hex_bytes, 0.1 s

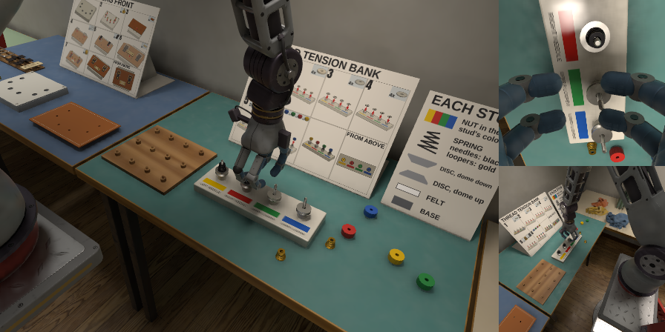R 52 477 568, 0 100 0, 61 0 79, 30, tips 18 -23 131, 18 23 131, -18 22 131, -18 -23 131. Base. Camera 575, 4 62 79, 100 -6 0

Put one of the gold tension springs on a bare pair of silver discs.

74579A7E88007F48D9C3F800800800800800800800800800800800800800800800
